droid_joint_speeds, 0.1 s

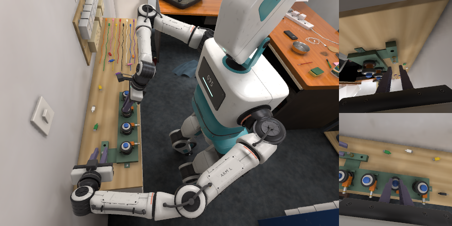R joints 100 37 -104 121 -110 80 -86, 463 -135 900, 38 -5 -92, -14 -99 0, 21. L joints 74 25 -78 44 132 -77 91, 589 68 891, -11 -81 -58, 99 -14 1, 26. Torso joints 328. Base. Camera 460 404 1617, -23 -53 -82, -96 26 10

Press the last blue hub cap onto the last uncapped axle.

[0.07, 0.01, 0.05, 0.05, 0.08, 0.06, 0.01, 1.00, 0.00, 0.03, 0.00, 0.05, 0.00, 0.02, 0.02, 0.80, -0.001, 0.000, 0.000, 0.00]
